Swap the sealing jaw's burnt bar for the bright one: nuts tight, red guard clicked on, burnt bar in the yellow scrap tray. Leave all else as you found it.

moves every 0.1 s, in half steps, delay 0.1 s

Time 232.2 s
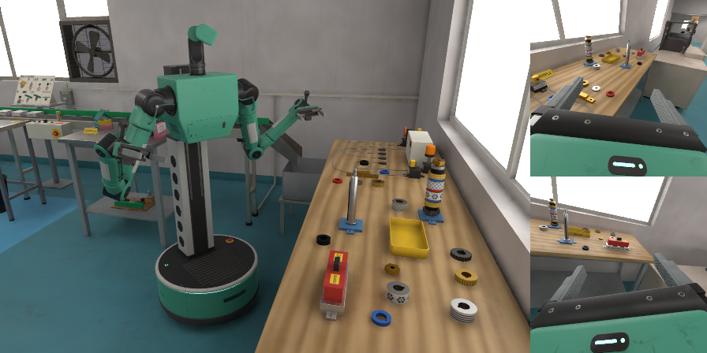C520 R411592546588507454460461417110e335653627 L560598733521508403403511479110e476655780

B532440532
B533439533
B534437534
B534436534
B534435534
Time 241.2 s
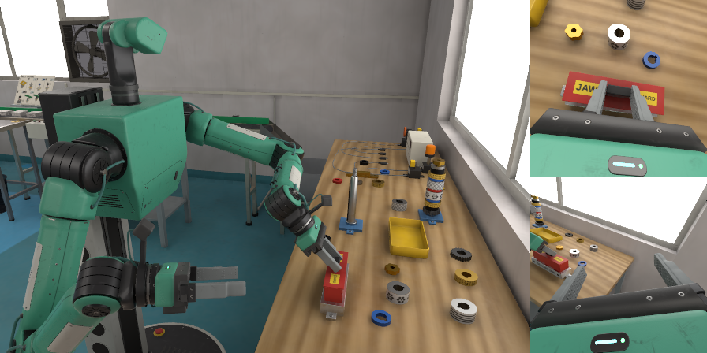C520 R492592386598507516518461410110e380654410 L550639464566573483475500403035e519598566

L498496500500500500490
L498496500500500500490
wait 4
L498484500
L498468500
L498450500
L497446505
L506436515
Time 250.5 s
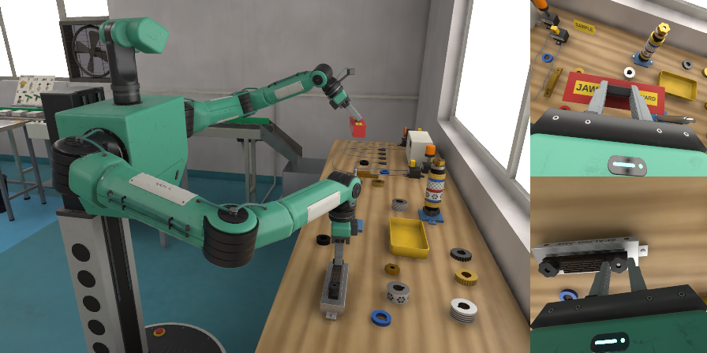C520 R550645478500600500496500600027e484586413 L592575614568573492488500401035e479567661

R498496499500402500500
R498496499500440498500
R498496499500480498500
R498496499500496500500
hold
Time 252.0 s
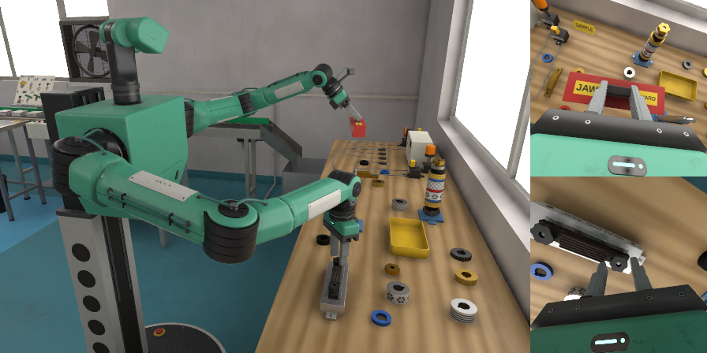C520 R550644478500600500483500599037e484585412 L592575614568573492488500401035e479567661

R498500499502600500500
R500500498502602500500e497520505
R497500497500602500500
R496500499500602500500
R498498499500604500500
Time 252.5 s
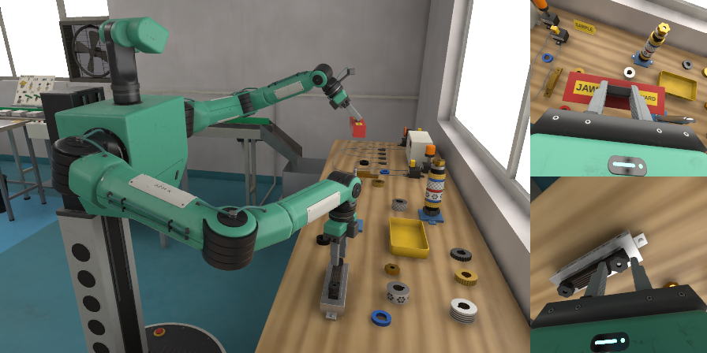C520 R550644478500600500572500570037e483588413 L592575614568573492488500401035e479567661

R498498499502604500500
R498498499502602500500
R498498499500602500500
R498498499500602500500e499522511
R496500499500602500500
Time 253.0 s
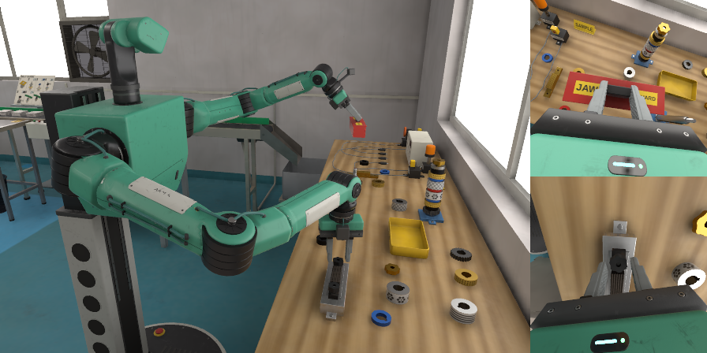C520 R550644478500600500598500479037e482593414 L592575614568573492488500401035e479567661

R496500499500602500500
R498496499500602500500
R498498499500602500500
R498498499500604500500
R498498499500604500500
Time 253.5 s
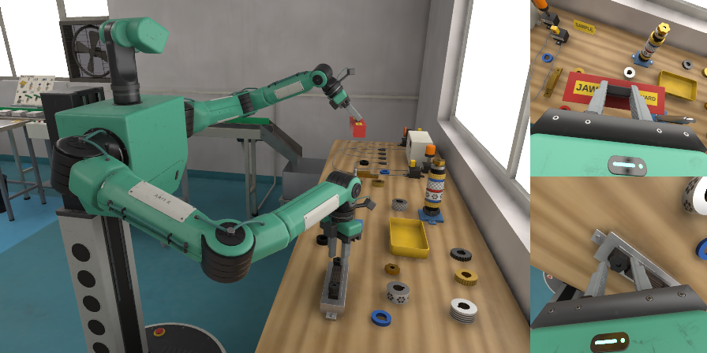C520 R550644478500600500536500407037e481597415 L592575614568573492488500401035e479567661

R498500499500602500500
R498500499500602500500e495526514
R498498499500602498500
R496498499500602500500
R498496500500602500500
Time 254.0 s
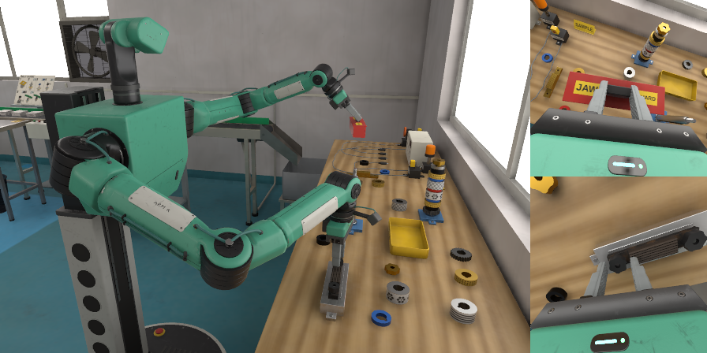C520 R550644478500600500443500418037e480603417 L592575614568573492488500401035e479567661

R498498499500602500500
R498498499500602500500
R498500499500604500500
R498500499500604500500e500506508
R498498499500602500500
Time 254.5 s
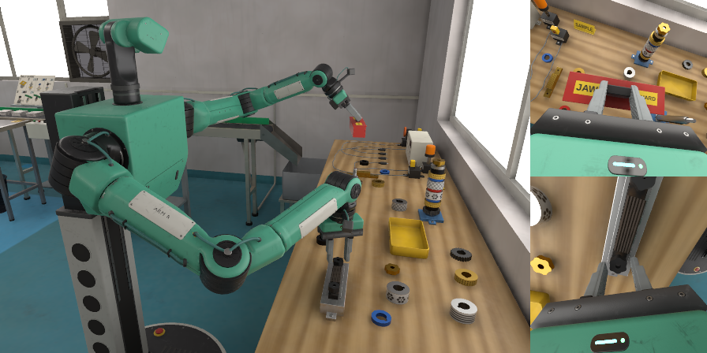C520 R550644478500600500400500503037e479608420 L592575614568573492488500401035e479567661

R498498499500594500463
R496498499500558500500
R498498499500512500500
R496496499500458500500
R498496499500414500500
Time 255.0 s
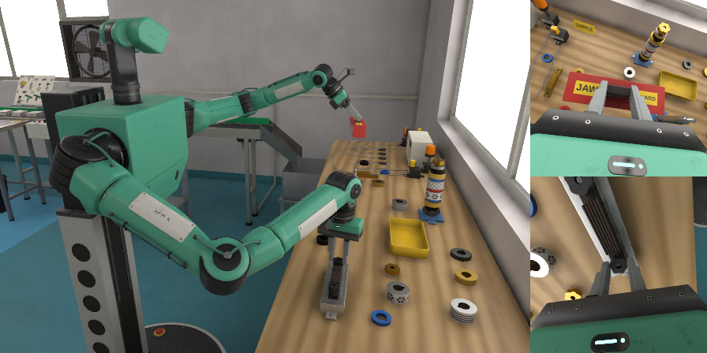C520 R550644478500600500406500534027e479609421 L592575614568573492488500401035e479567661

R496496499500396500500
R496496499500392498500
R496496499500392500500
R496496499500394500500
R496496499500394500500
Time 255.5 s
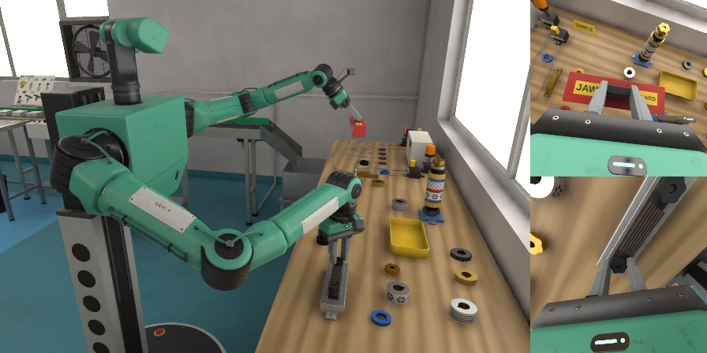C520 R550644478500600500421500438027e481602417 L592575614568573492488500401035e479567661

R496496499500392500500
R496496499500392500500
R496496499500394500500e503486497
R496496499500394500500
R495496497500392500500
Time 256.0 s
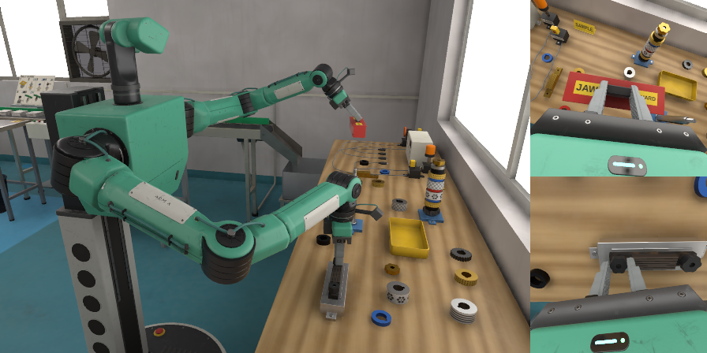C520 R551644478500600500511500401027e482596415 L592575614568573492488500401035e479567661

R495496497500392500500
R495494497500394500500
R495494497500394500500
R495494497500392500500
R495494497498392500500
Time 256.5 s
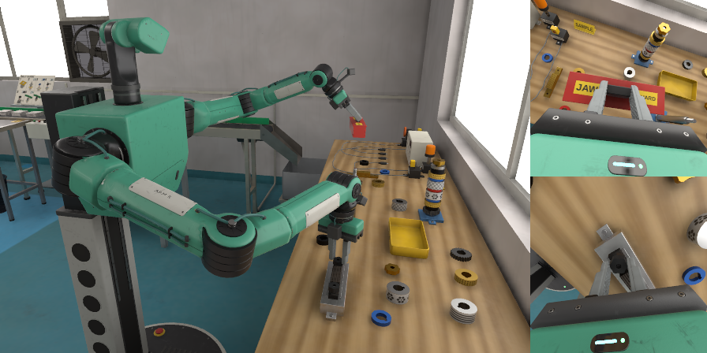C520 R550644478500600501591500458027e483591413 L592575614568573492488500401035e479567661

R495494497498394499500
R497494497500394498500
R497494497500392498500
R497494497498392499500
R497494497498394499500e503492503
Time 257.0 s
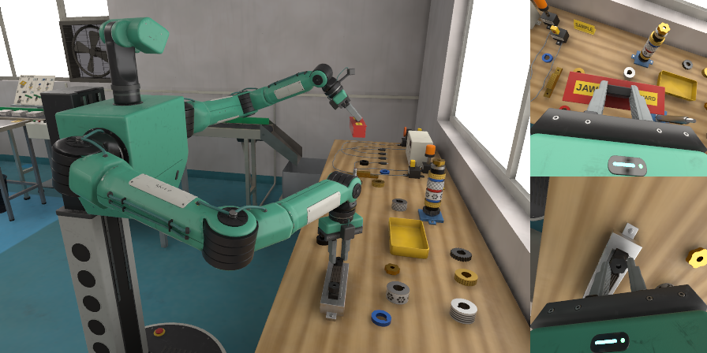C520 R550644478500600500583500555027e483587413 L592575614568573492488500401035e479567661

R497494497500394498500
R497494497500394500500
R497494497500394500500
R498494499500394498500
R498494499500394498500
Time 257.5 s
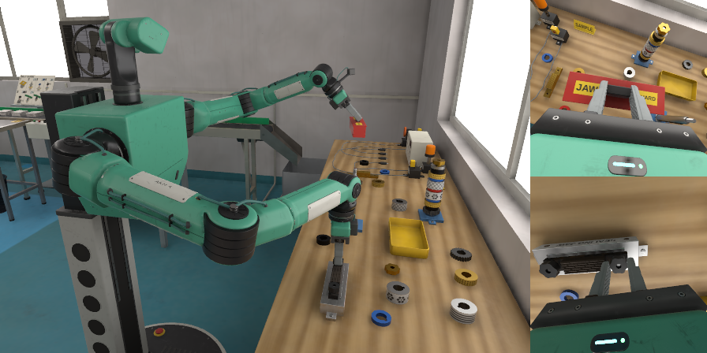C520 R550644478500600500497500600027e484584412 L592575614568573492488500401035e479567661

R498494499500400500500
R498494499500438500500
hold
hold
hold
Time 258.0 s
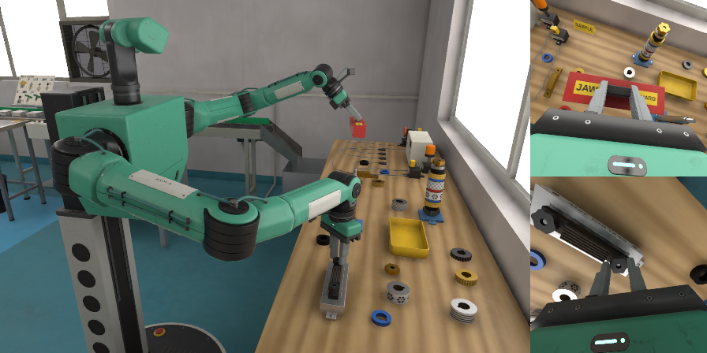C520 R550644478500600500451500587027e484583412 L592575614568573492488500401035e479567661

R498494499500522500510
R498494499500546500500
R498496499500572500500
R498500499502592500500
R498500499502602500500
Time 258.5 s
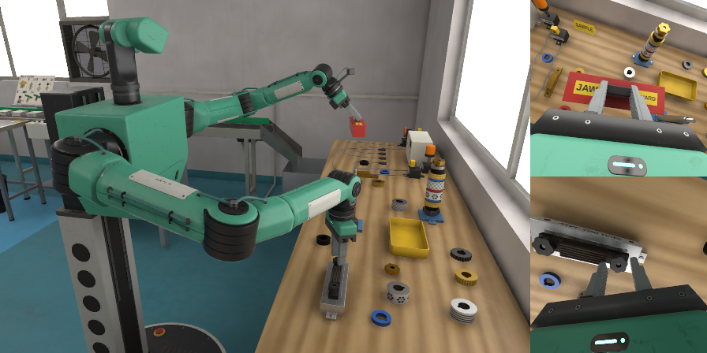C520 R550644478500600500501500600037e484584412 L592575614568573492488500401035e479567661

R498500499500602500500e500516506
R498500499500602500500
R498500499500602500500
R498500499500602500500
R496498499502602500500
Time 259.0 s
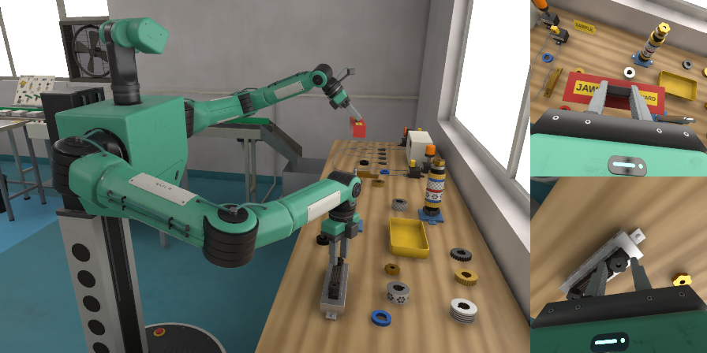C520 R550644478500600500584500555037e483587413 L592575614568573492488500401035e479567661

R496498499502604500500
R498498499500604500500
R498498499500602500500e498520509
R498498499500602500500
R498500499500602500500
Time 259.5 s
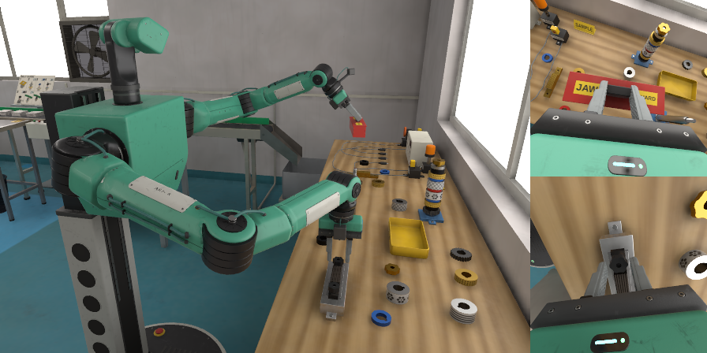C520 R550644478500600500592500460037e483591413 L592575614568573492488500401035e479567661

R498498499502602500500
R498498499502602500500
R498498499500602500500
R496498499500602500500
R498500499500602500500
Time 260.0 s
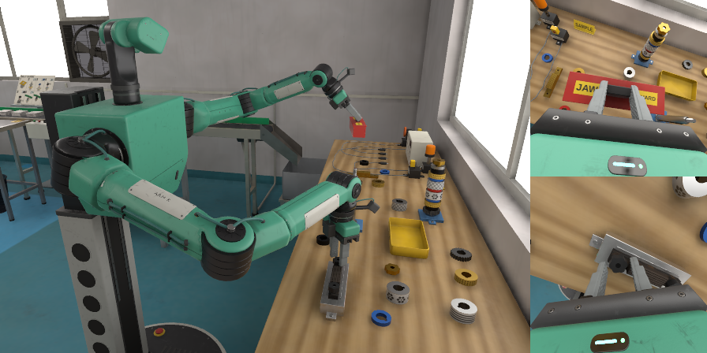C520 R550644478500600500518500402037e482595414 L592575614568573492488500401035e479567661

R498500499500602500500e497524513
R498498499500604500500
R496498499500604500500
R498498499500602500500
R498498499500602500500
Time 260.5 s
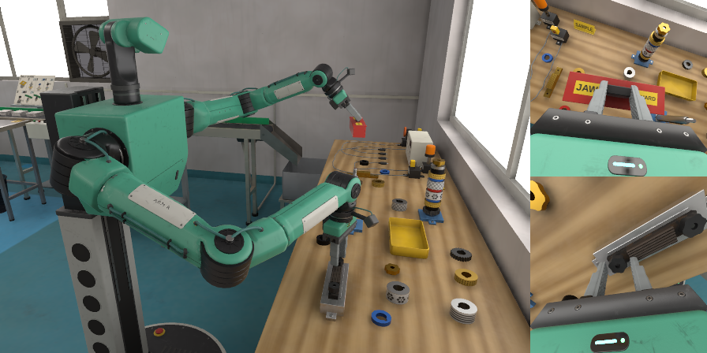C520 R550644478500600500428500431037e481601416 L592575614568573492488500401035e479567661

R498498499500602500500
R498498499500602500500
R498498499500602500500
R498498499500602500500e495528520
R496500499500596500463
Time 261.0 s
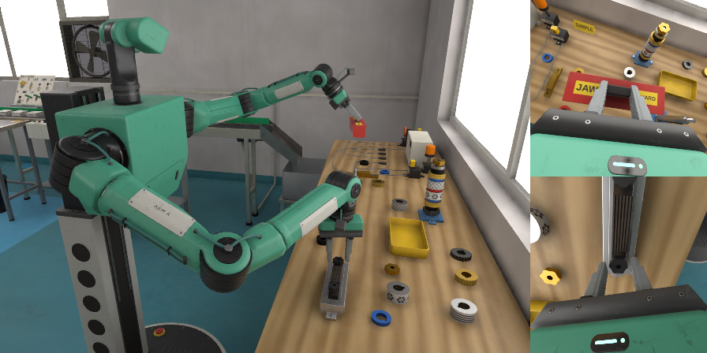C520 R550644478500600500402500521037e479607420 L592575614568573492488500401035e479567661

R498498499500558500500
R496498499500510500500
R496498499500458500500
R498498499500416500500
R496496501500396500500
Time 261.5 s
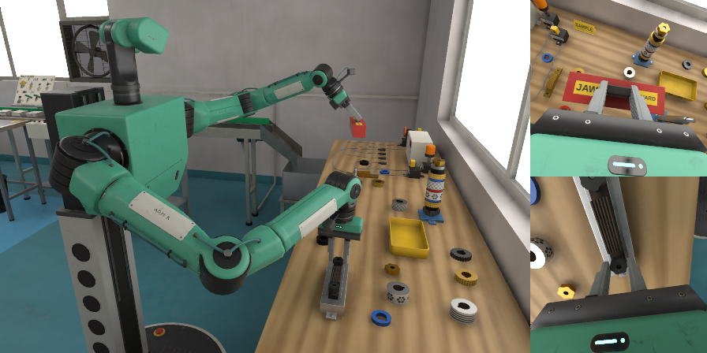C520 R550644478500600500401500515027e479607420 L592575614568573492488500401035e479567661

R496496501500392500500
R496496499500392500500
R496496499500392500500
R496496499500392500500
R496496499500392500500
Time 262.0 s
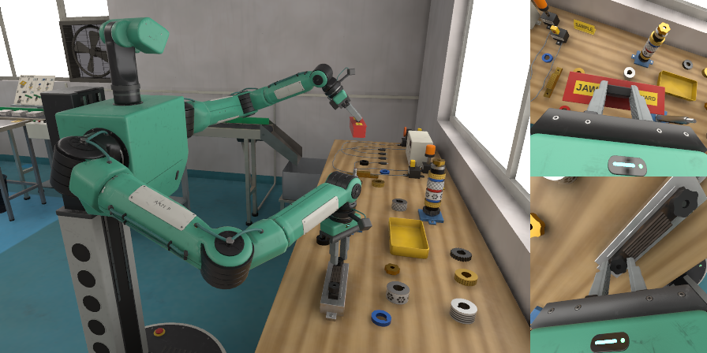C520 R551644478500600500436500423027e481600416 L592575614568573492488500401035e479567661

R494496500500392500500
R494496500500394500500e503486497
R494496500500394500500
R493496498500392500500
R493496498500392500500
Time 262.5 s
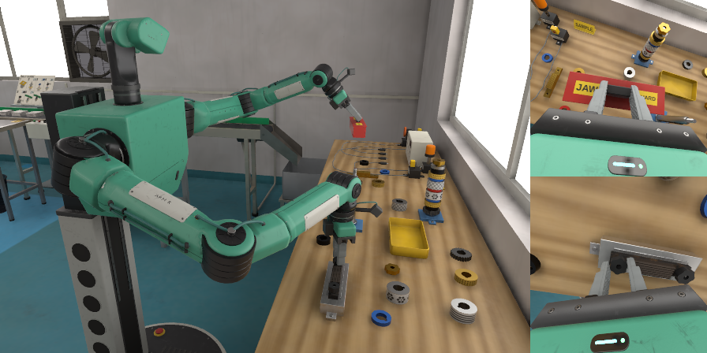C520 R551644478500600500531500405027e482595414 L592575614568573492488500401035e479567661

R495496497498392500500
R495496497498392500500
R495496497498394500500
R495496497498394499500
R495496495500392498500
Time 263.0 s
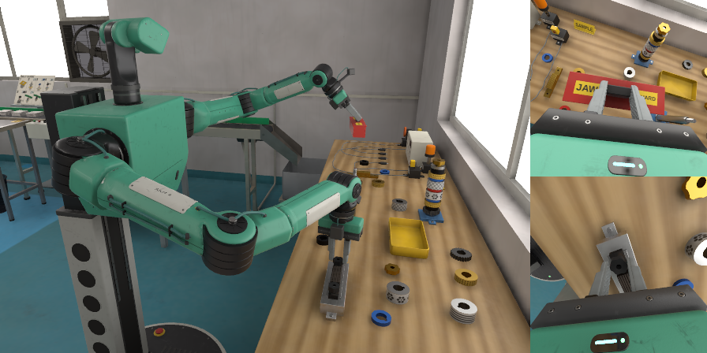C520 R550644478500600500597500477027e483590413 L592575614568573492488500401035e479567661

R497496495500392498500
R497496495498392499500
R497496497498392499500
R497496497500394498500e503496503
R499496496500394500500
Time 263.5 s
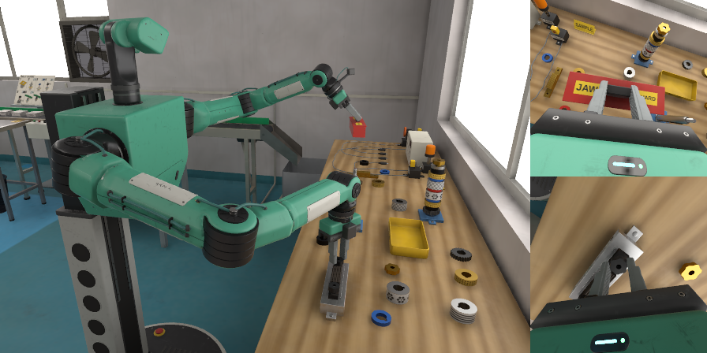C520 R550644478500600500570500571027e483587412 L592575614568573492488500401035e479567661

R499496496500394500500
R499496496500394498500
R499496496500394498500
R500494498500394498500
R500494498500402498500
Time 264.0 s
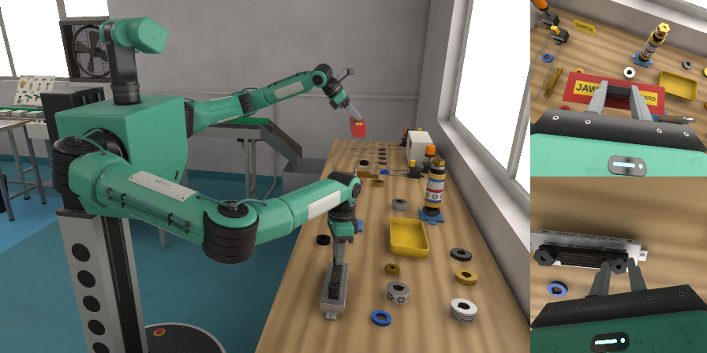C520 R550644478500600500477500597027e484583412 L592575614568573492488500401035e479567661

R500496498500438498500
hold
hold
hold
R500496498500522500510
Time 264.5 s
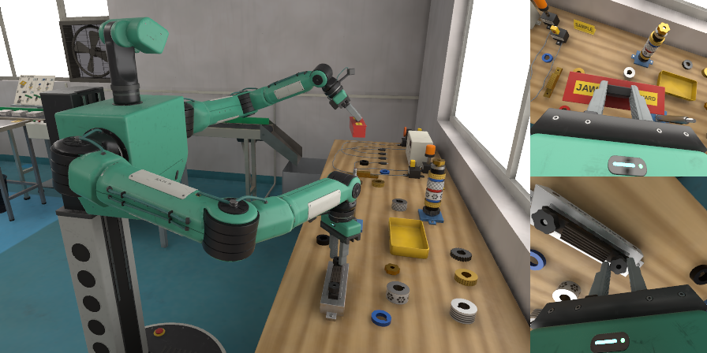C520 R550644478500600500451500587027e484583412 L592575614568573492488500401035e479567661

R500496498500548500500
R500496498500574498500
R496498501500592498500
R496498499502600500500
R498500499502602500500
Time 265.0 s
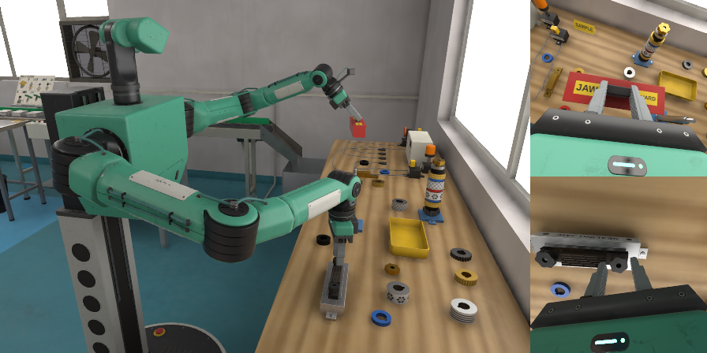C520 R550644478500600500520500598037e484584412 L592575614568573492488500401035e479567661

R498500499500602500500
R498498499500602500500
R498498499502604500500e500520506
R498500499502604500500
R496500499500602500500
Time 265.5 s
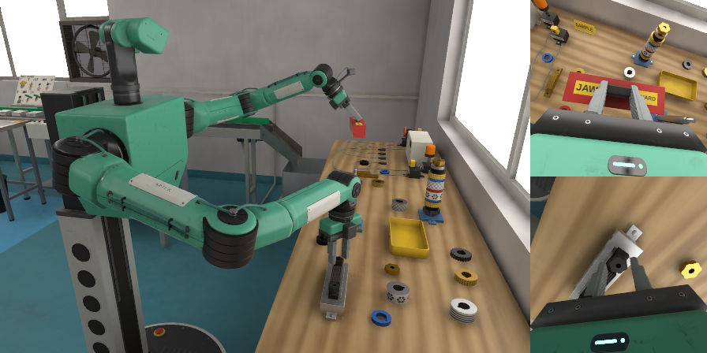C520 R550644478500600500593500537037e483588412 L592575614568573492488500401035e479567661

R498498499500602500500
R498498499502602500500
R498498499502602500500
R498498499500602500500
R498498499500602500500
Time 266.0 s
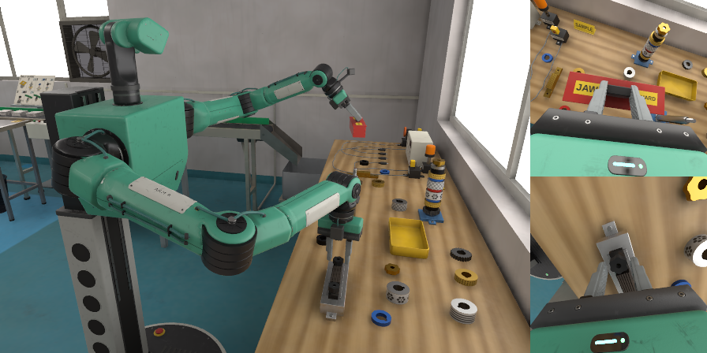C520 R550644478500600500582500443037e483591413 L592575614568573492488500401035e479567661

R496498499500602500500
R496498499500602500500e497524511
R498498499500602500500
R498498499500602500500
R498498499500602500500
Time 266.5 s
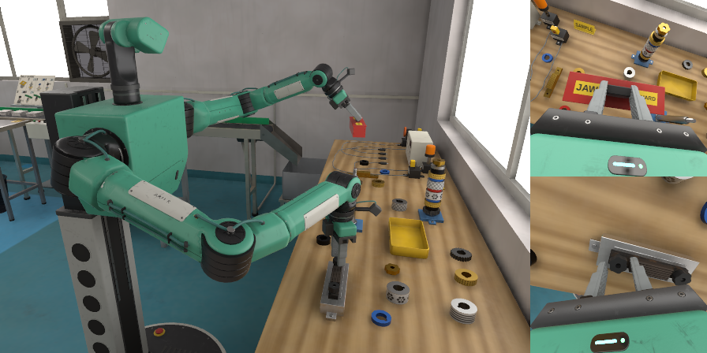C520 R550644478500600500499500400037e482597415 L592575614568573492488500401035e479567661

R498498499500602500500
R498500499502602500500
R498500499500596500463
R498498499500558500500
R498498499500510500500
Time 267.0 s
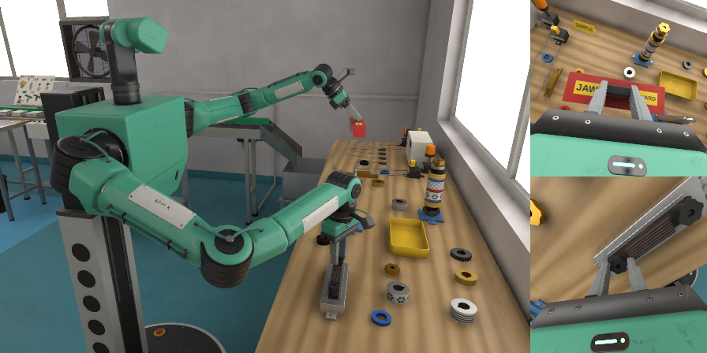C520 R550644478500600500425500434027e481601416 L592575614568573492488500401035e479567661

R495498497500456500500
R495496497500416498500
R498496499500398498500
R498496499500392500500
R498496499500390500500
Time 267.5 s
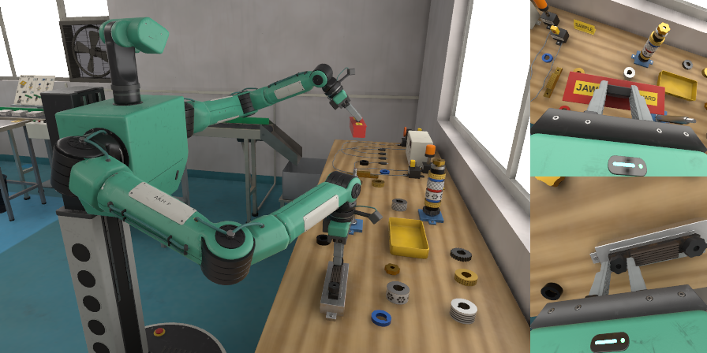C520 R550644478500600500488500401027e482596415 L592575614568573492488500401035e479567661

R497494497498392499500e506486500
R497494497500394498500
R497494497500392500500
R498494499498392499500
R498492499500394498500
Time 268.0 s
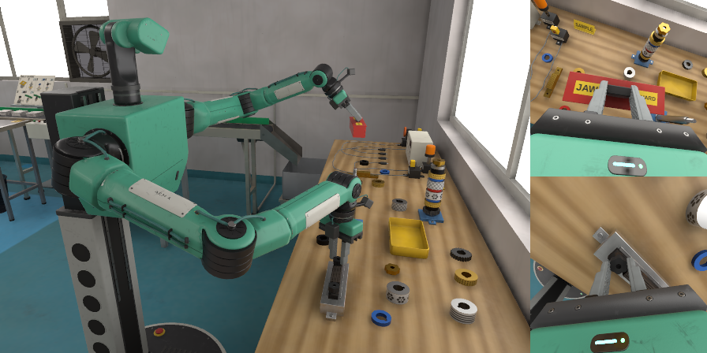C520 R550644478500600500579500439027e482592413 L592575614568573492488500401035e479567661

R498492499500394498500
R498492499498392499500
R498492499500392498500
R498490499500392498500
R498490499500392498500
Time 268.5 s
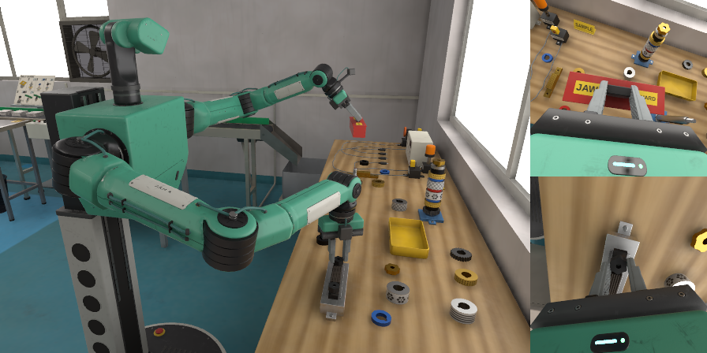C520 R550644478499600500593500536027e483587412 L592575614568573492488500401035e479567661

R498490499500394498500
R498490499500394498500
R498490499500392498500
R498488499500392498500
R495494497500394500500
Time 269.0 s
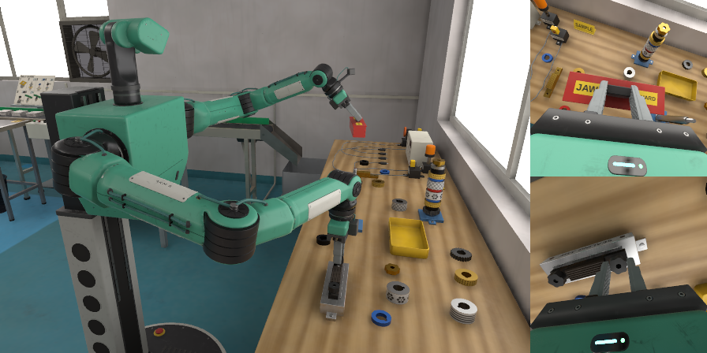C520 R550643478500600500517500599027e484583412 L592574614568573492488500401035e479567661

R497500497500394500500
R498500499500400500500
R498498499500438500500
hold
hold
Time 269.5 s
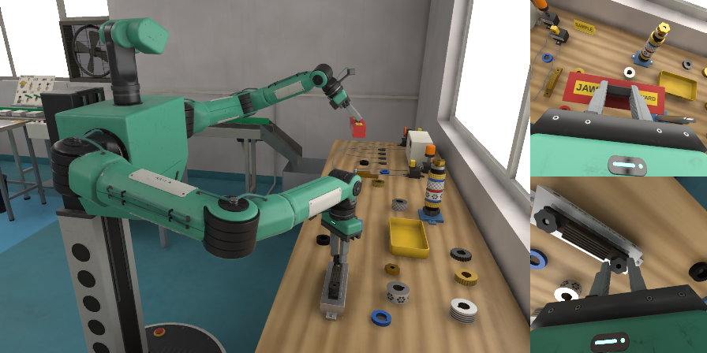C520 R550643478500600500451499587027e484581412 L592575614568573492488500401035e479567661

R498498499500500498500
hold
R498498499500500500500
R496496499
R494484500500508500500
R488472501500520500500
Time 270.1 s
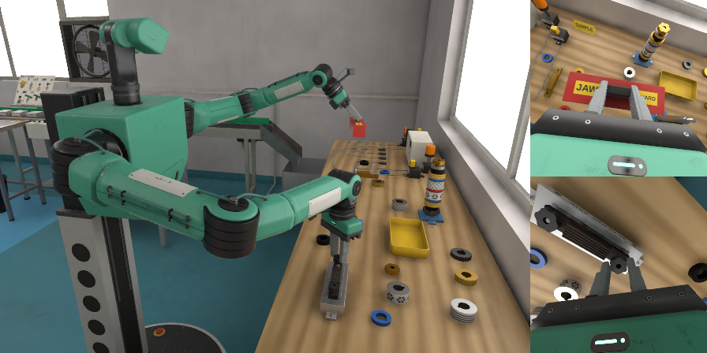C520 R550642478500600500452500588027e484581411 L592575614568573492488500401035e479567661

R474480504500548500500e497508497
R461494508500576500500e491516490
R453502512502590500500
R452502512502596500500
R451504510500598502500
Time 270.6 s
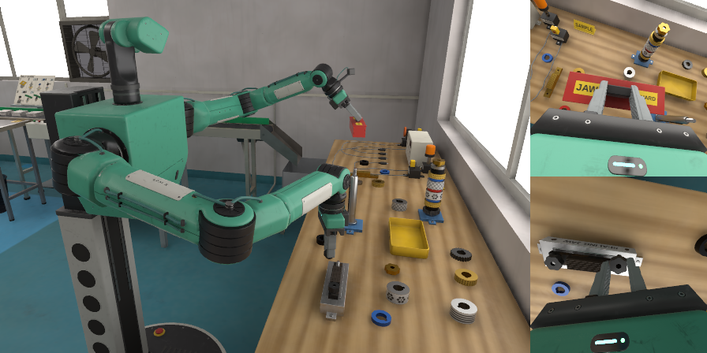C520 R542640480501600500512500599027e481583407 L592575614568573492488500401035e479567661

R455508511500596502500
R471520507502592500500
R486532501502586500500
R493542498500582502500
R498544499500578500500
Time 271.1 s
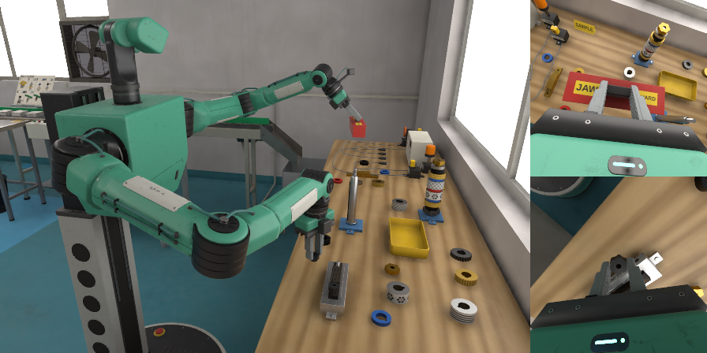C520 R534646482500600500584500555027e479591407 L592575614568573492488500401035e479567661

R498538499500568500500
R498532499500556500500
R498524499500534498500
R498518499
R498508499502502500500
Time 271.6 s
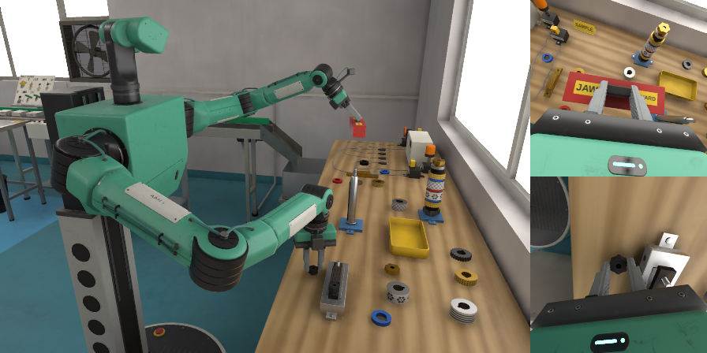C520 R534655482500600499600500508027e478597408 L592575614568573492488500401035e479567661

hold
hold
R498502499500500500512
hold
hold
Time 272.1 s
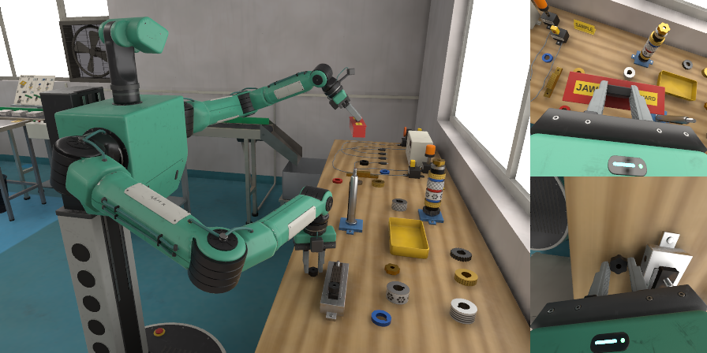C520 R534656482500600500600500507039e478597408 L592575614568573492488500401035e479567661

hold
R496492499500502500500
R498476499500516500500
R500456498500534500500
R500432498500558500500
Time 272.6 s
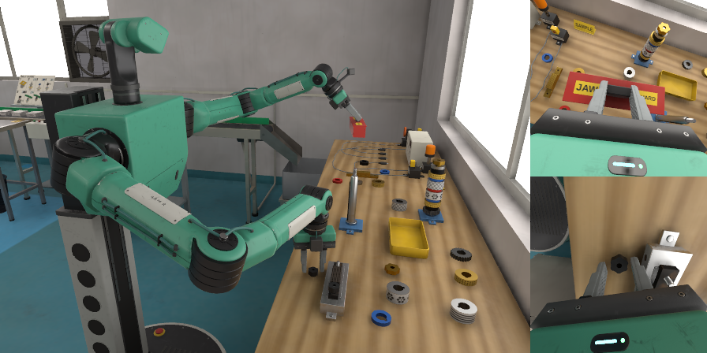C520 R534653482500600500600500498039e478595407 L592575614568573492488500401035e479567661

R499420494500578500500
R501444481500588500500e499498496
R506478467500594500500
R507496461502598500500
R509500461502598500500
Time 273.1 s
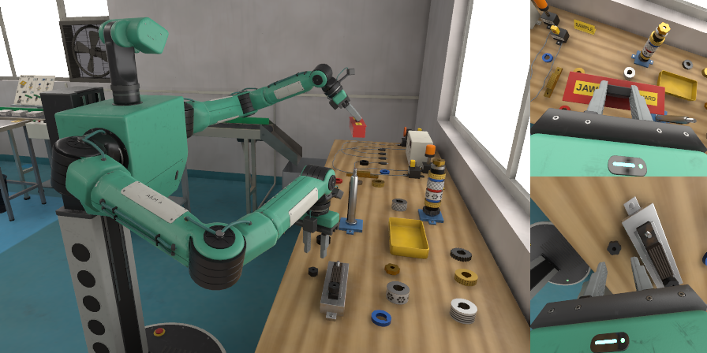C520 R535640478500600500569500428039e476595404 L592575614568573492488500401035e479567661

R507500461500596500500
R507498461500596500500
R507500461500598500500
R509498461500598500500
R509498461500596500500
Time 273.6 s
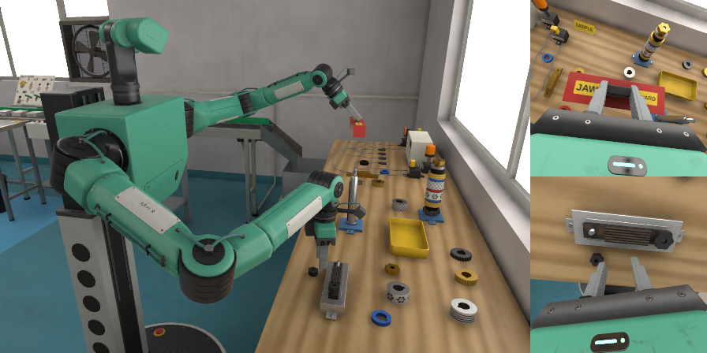C520 R538640467500600500483500402039e473599401 L592575614568573492488500401035e479567661

R509500461500596500500
R509498461500598500500
R507498461500598500500
R507500461500596500500
R507498461500596500500e493494487
